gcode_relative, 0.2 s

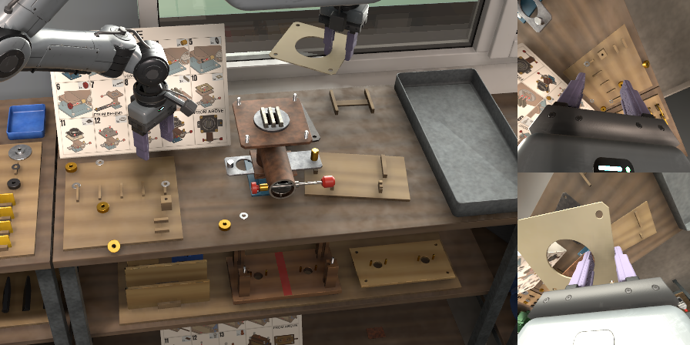R 245 -168 1101, 0 -1 -100, -56 -83 1, 39. L 98 260 999, 0 0 -100, -69 72 0, 65. Base. Camera -1114 289 2075, 71 -15 -69, -17 -98 4

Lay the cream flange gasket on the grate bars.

T1 G91 G1 X-15.9 Y11.6 Z-5.1 A0.4 B-0.1 C7.9 S29.1
